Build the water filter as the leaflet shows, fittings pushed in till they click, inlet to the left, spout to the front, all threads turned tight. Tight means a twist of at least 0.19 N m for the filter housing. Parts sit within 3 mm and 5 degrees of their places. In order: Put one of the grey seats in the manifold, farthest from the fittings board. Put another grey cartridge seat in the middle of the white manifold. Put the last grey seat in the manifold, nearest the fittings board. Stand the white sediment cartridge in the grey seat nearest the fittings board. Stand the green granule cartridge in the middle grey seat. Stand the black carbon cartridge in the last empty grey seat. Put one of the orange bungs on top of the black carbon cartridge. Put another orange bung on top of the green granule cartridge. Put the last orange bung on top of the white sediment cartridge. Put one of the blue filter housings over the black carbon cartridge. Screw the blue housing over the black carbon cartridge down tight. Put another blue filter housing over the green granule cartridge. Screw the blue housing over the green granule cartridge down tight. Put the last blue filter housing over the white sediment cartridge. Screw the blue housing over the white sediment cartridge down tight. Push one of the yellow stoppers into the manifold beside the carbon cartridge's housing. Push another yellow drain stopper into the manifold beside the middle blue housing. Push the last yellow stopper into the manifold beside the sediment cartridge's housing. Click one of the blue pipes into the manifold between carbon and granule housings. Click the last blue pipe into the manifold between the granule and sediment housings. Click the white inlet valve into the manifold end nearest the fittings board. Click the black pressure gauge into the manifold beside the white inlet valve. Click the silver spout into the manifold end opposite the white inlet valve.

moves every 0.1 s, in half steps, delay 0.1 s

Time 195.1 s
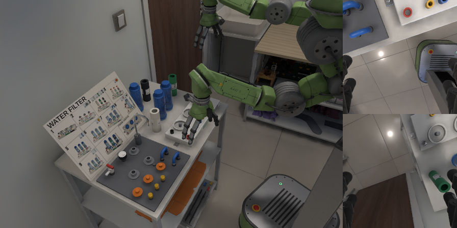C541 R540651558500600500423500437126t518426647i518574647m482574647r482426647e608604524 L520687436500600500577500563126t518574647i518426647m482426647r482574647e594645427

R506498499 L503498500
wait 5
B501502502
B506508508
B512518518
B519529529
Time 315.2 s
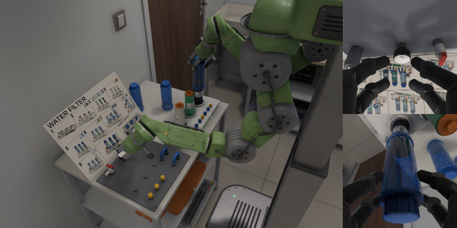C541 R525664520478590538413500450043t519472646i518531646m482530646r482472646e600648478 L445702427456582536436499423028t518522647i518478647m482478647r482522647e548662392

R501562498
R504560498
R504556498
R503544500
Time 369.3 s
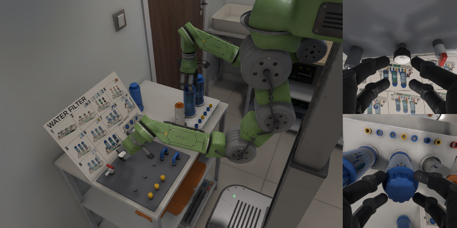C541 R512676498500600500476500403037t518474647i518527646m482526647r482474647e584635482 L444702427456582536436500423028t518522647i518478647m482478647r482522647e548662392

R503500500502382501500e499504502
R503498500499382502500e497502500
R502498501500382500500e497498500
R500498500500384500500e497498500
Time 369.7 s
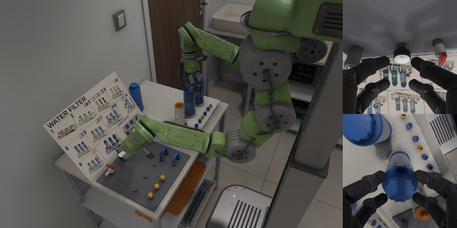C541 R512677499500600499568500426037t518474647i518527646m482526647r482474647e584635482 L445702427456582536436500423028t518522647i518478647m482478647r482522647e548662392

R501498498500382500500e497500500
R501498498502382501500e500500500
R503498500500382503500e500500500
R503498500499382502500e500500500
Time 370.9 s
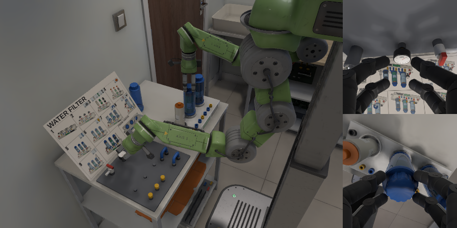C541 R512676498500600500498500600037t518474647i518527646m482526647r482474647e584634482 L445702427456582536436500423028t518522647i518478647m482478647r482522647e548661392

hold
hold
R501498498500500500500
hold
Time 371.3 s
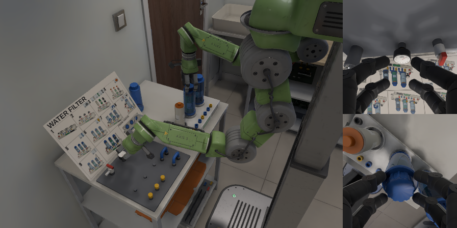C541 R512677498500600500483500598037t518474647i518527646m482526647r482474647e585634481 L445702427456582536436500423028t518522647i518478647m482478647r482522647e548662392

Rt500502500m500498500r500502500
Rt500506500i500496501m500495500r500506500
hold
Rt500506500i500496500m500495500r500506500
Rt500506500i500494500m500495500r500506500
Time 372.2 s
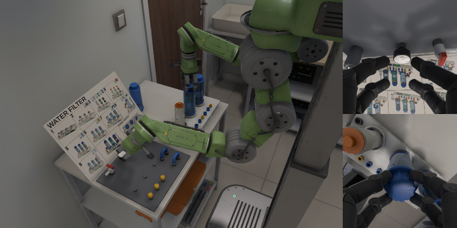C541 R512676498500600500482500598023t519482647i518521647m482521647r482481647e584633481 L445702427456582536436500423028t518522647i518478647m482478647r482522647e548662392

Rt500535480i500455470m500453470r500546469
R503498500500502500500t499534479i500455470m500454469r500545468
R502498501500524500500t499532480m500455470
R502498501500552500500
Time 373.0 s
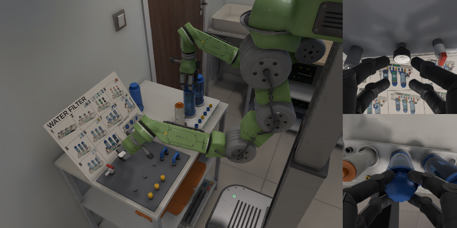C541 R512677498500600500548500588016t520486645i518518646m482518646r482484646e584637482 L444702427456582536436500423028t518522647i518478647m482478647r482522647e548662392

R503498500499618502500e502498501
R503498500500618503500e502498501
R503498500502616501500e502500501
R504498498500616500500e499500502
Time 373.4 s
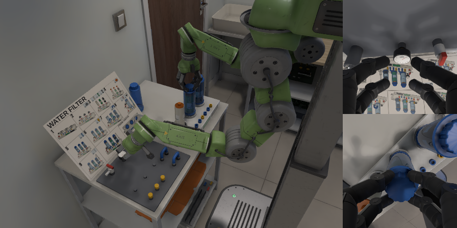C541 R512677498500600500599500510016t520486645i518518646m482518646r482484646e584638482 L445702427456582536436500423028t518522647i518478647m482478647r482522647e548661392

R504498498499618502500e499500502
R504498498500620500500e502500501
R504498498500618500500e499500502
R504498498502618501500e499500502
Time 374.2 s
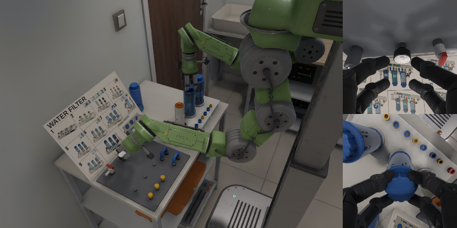C541 R512677498500600500504500400016t520486645i518518646m482518646r482484646e584638482 L445702427456582536436499423028t518522647i518478647m482478647r482522647e548661392

R502498497500618500500e497496500
R502498497500618500500e496496502
R501498498500618500500i501455470m501455470r501545469e496498502
R501498498500616500500e496498502
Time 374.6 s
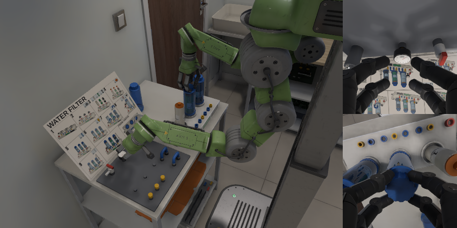C541 R512677498500600501426500433016t520486645i518518646m482518646r482484646e584638482 L445702427456582536436499423028t518522647i518478647m482478647r482522647e548661392

R501498498500618500500t498531482i501455470m501455470r501545469e497498500
R501498498500618500500i501455470m501455470r501545469e496500502
R501498498500618500500i501455470m501455470r501545469e496500502
R501498498499618502500i501455469m501455469r501545468e498498503
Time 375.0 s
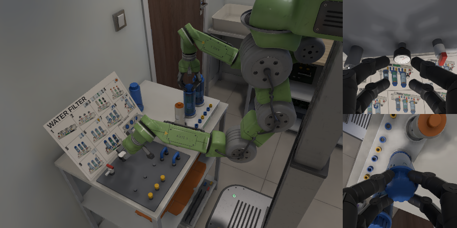C541 R512677498500600501401500513016t520486646i518518646m482518646r482484646e584638482 L445702427456582536436500423028t518522647i518478647m482478647r482522647e548661392

R501498498499618502500i501455469m501455469r501545468
R501498498500616500500i501455470m501455470r501545469
R500498500500602500500i502455470m502455470r502545469
R502496501499580502500i502455469m502455469r502545468
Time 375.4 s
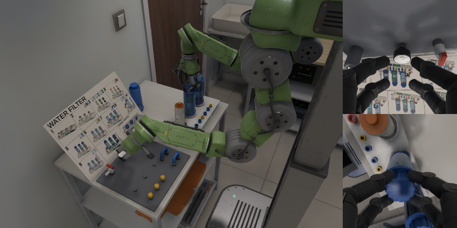C541 R512677498501600500452500588016t520486646i518518646m482518646r482484646e582641482 L445702427456582536436500423028t518522647i518478647m482478647r482522647e548661392

R503496500499550502500i502455469m502455469r502545468
Ri502455469m502455469r502545468
Rt497531482i502455469m502455469r502545468
Ri502455469m502455469r502545468
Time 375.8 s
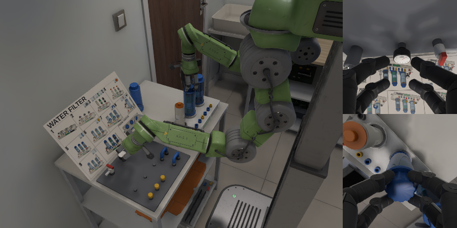C541 R512677498500600500472500596016t520486646i518518646m482518646r482484646e582642482 L444702427456582536436500423028t518522647i518478647m482478647r482522647e548661392

Ri502455469m502455470r502545468
Ri502455469m502455470r502545468
R502496501i502455469m502455470r502545468
R502494501i502455469m502455470r502545469
Ri502455469m502455470r502545468
Ri502455469m502455470r502545468
Ri502455469m502455470r502545468
Ri502455469m502455470r502545468
Rt498520491i502470485m502470485r502530484
Rt500503498i500494498m500494498r500506498
R502494501500502500500t500499500i500501500m500501500r500499500
Rt500499500i500502500m500501500r500499500
Rt500499500i500502500m500501500r500499500
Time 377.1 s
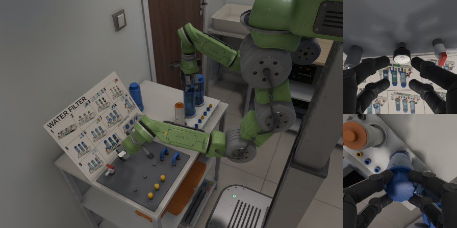C541 R512677498501600500473500596020t520483646i518519646m482519646r482482647e582642482 L445702427456582536436500423028t518522647i518478647m482478647r482522647e548661392

R503496500499496502500i500502500m500502500
R503498500499484502500t499493499i500507500m500507500r500494499
R503500500500462500500t498491499m500509500r500492499e504486498 Le500502500
R504500498500436500500t499492500i500504500m500505500
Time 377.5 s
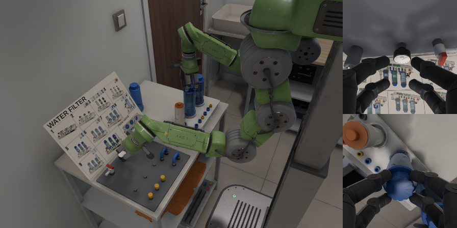C541 R512677498500600500468500595027t520480646i518523646m482522646r482479647e582642482 L445702427456582536436500423028t518522647i518478647m482478647r482522647e548661392

R504500498500408500500t499498500i500501500m500501500r500497500
R503500500502390501500t500500501r500500501
R503498500502384501500
R503498500500384500500m500499500r500501500
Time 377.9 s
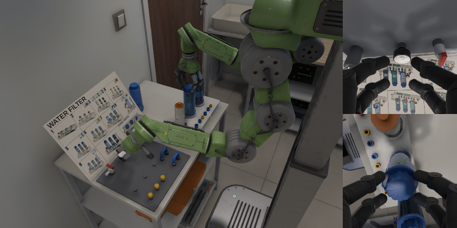C541 R512677498500600500418500558038t518473646i518527646m482527646r482473646e584638482 L444702427456582536436500423028t518522647i518478647m482478647r482522647e548662392

R503498500500382500500
R502500501500382500500e503494500
R502500501502384501500e500504500
R503500500502382501500e500508500 Le500496500
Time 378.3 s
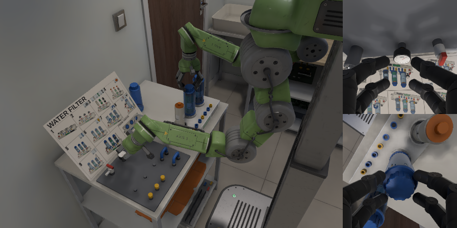C541 R512677498499600500403500475038t519473647i518527646m482526646r482474646e585635481 L445702427456582536436500423028t518522647i518478647m482478647r482522647e548662392

R503498500500382500500
R503498500500384500500e499496502
R503500500502384501500e499502502
R502498501502382501500e497502500
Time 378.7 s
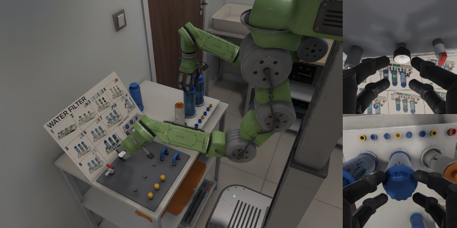C541 R512677498499600500456499410038t519473647i518527646m482526646r482474646e585635481 L445702427456582536436499423028t518522647i518478647m482478647r482522647e548661392

R500498500502382501500e497500500
R503500500502382501500e497500500
R503500500501382498500e497500500
R503498500501382498500e496498502
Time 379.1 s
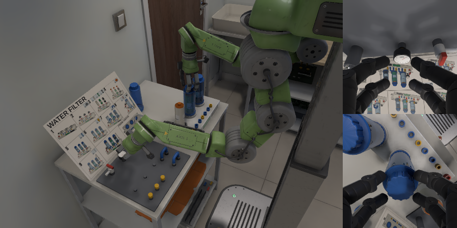C541 R512677498499600499541500409038t519473647i518527646m482526646r482474646e585635482 L445702427456582536436500423028t518522647i518478647m482478647r482522647e548662392

R501498498500382500500e497500500
R501498498500384503500e500500500
R503500500500384503500e500500500
R503500500502382501500e497500500
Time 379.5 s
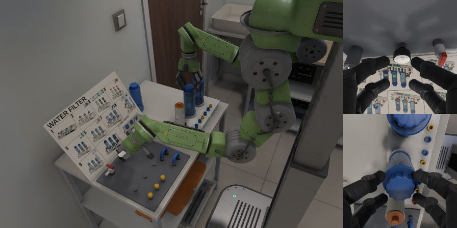C541 R512677498499600499596500472038t519473647i518527646m482526646r482474646e584635482 L445702427456582536436500423028t518522647i518478647m482478647r482522647e548662392

R503500500500382500500e497500500
R501498498500382500500e497500500
R503498500502382501500e498500499
R503498500502382501500e500500500
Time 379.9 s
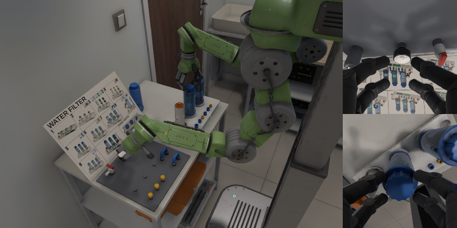C541 R512677498500600499583501555038t519473647i518527646m482526646r482474646e584635482 L445702427456582536436500423028t518522647i518478647m482478647r482522647e548662392

R503498500500382500500
R503500500500390500500e500490500
R503498500500408500500
R503498500502434501500
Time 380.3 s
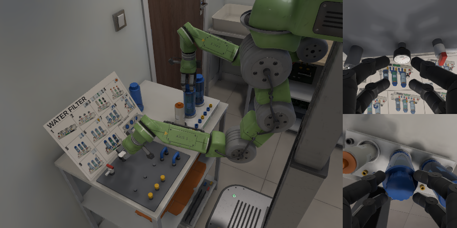C541 R512677498501600499513501599038t519473647i518527646m482526646r482474646e584634482 L445702427456582536436500423028t518522647i518478647m482478647r482522647e548662392

R503498500499466502500
hold
R503500500500500500500
hold
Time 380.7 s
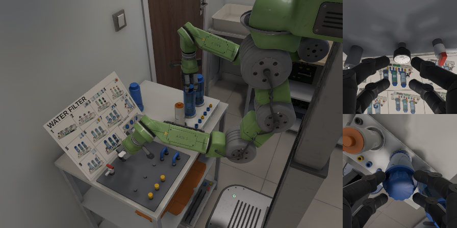C541 R512677498500600499482501598038t519473647i518527646m482526646r482474646e585632481 L445702427456582536436500423028t518522647i518478647m482478647r482522647e548662392

Rt500505500i500496500m500496500r500504500
Ri500495500m500495500
Rt500505500r500505500
Rt500505500i500495500m500495500r500505500
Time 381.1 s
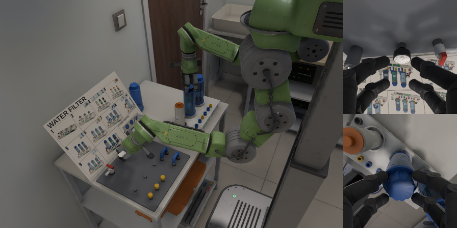C541 R512677498500600500482500598031t519477647i518524646m482523646r482476646e585632481 L445702427456582536436500423028t518522647i518478647m482478647r482522647e548662392

Rt500505500i500495500m500495500r500504500
Rt500503500i500495500r500504500
Rt500500499i500501500m500501500r500505500
Rt500512496i500486495m500485495r500514495
Rt500525488i500467483m500467483r500531484
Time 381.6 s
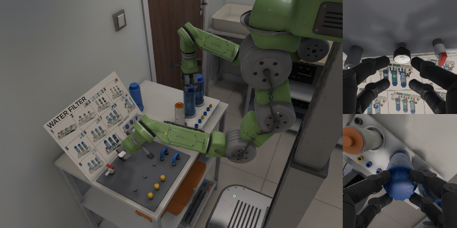C541 R512677498500600500483500598024t519481647i518521647m482521647r482482647e585632481 L445702427456582536436500423028t518522647i518478647m482478647r482522647e548662392

Rt500530484i500459476m500459476r500538477
R502498501500510500500t499524488i500465482m500466482r500532483
R500496500500536500500t499526486i500462478m500463478r500536479
R501496498500564500500t499523488i500466482m500467482r500532482
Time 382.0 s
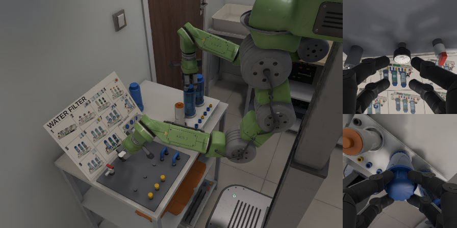C541 R512677498501600500489500599018t519484646i518518646m482517646r482484646e585632481 L445702427456582536436500423028t518522647i518478647m482478647r482522647e548662392

R503496500500588503500
R503496500500604503500t499526486i500462478m500463478r500536478
R503498500500612500500t499529484i500458474m500460475r500540475
R503498500500612500500t498532481i500455470m500456470r500543470e494510501
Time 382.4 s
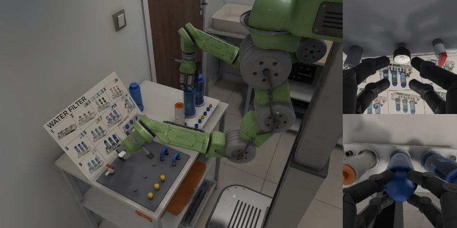C541 R512677498500600500553500585018t520484646i518518646m482517646r482484645e585636481 L444702427456582536436500423028t518522647i518478647m482478647r482522647e548662392

R503498500500610500500
R503496500502612501500e499502502
R503496500502612501500e500498500
R503498500500612503500e500498500
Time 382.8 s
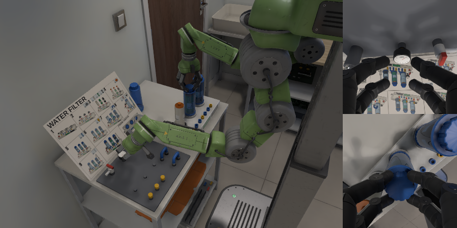C541 R512677498500600500598500519017t520484646i518518646m482517646r482484645e584638482 L444702427456582536436500423028t518522647i518478647m482478647r482522647e548662392

R503498500500612503500e499500502
R503496500500610500500e499498502
R503496500500610500500e497498500
R503498500502612501500e499498502
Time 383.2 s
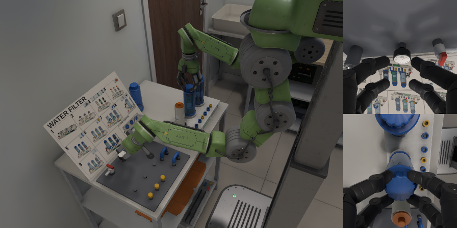C541 R512677498500600500581500441017t519484646i518518646m482517646r482484646e584638482 L444702427456582536436500423028t518522647i518478647m482478647r482522647e548661392

R503498500502612501500e499498502
R503496500500612500500e496498502
R503498500500610500500e496498502
R504498498502612501500e498496499
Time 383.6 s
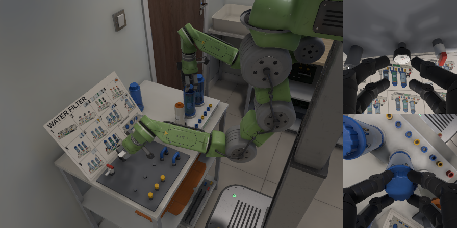C541 R512677498500600500511500401017t520484646i518518646m482517646r482484645e584638482 L445702427456582536436500423028t518522647i518478647m482478647r482522647e548661392

R504496498502612501500e497498500
R504498498500612500500e493500502
R503498500500612500500e493498502
R502496497500610500500e496496502
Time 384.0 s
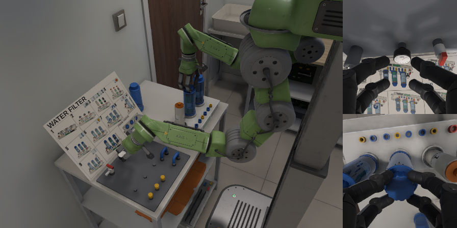C541 R512677498500600501435501424017t519484646i518518646m482517646r482484646e584638482 L444702427456582536436499423028t518522647i518478647m482478647r482522647e548661392

R502498497500612500500e497496500
R501498498500606500500e497496500
R501496498500588500500e497494500 Le499502502
R501496498500570500500
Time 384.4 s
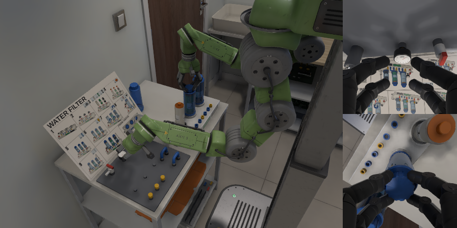C541 R512678498501600501400501493017t519484646i518518646m482517646r482484646e583638482 L445702427456582536436499423028t518522647i518478647m482478647r482522647e548661392

R501496498500556500500e499496502 Le497504500
R501496498500550500500t498530483i501457472m501458472r501542472
R501496498500548500500i501457472m501458472r501542472
R501496498500546500500t498532482i501455470m501456470r501543470e499498502 Le500502500
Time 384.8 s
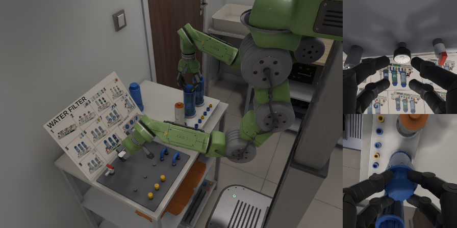C541 R512678498501600500406501534017t519484646i518518646m482517646r482484646e583638482 L444702427456582536436499423028t518522647i518478647m482478647r482522647e548662392

R501496498500546500500i501455470m501456470r501543470
R501496498500542500500i501455470m501456470r501543470
R501496498500532500500i501456470m501456470r501543470
R501496498500522500500i501456470m501456470r501543470
